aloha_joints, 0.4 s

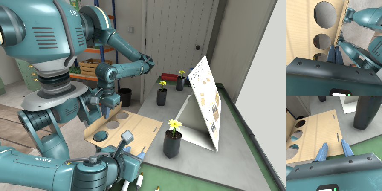R joints 29 21 -33 75 -93 75 -79, 472 -49 29, -7 84 -55, 100 9 1, 44. L joints 52 22 -83 118 -115 98 7, 260 30 55, -16 0 -99, -98 -8 16, 2. Torso joints 467. Base. Camera 650 -305 415, -45 76 -46, 85 52 3
[0.914, 0.390, -1.445, 2.066, -2.004, 1.718, 0.125, 0.02, 0.508, 0.366, -0.568, 1.302, -1.621, 1.317, -1.387, 0.40, 0.467, 0.000, 0.000, 0.000]

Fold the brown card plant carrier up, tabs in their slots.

[0.971, 0.386, -1.344, 1.899, -1.692, 1.743, -0.015, 0.00, 0.502, 0.364, -0.584, 1.285, -1.652, 1.306, -1.397, 0.40, 0.466, 0.000, 0.000, 0.000]
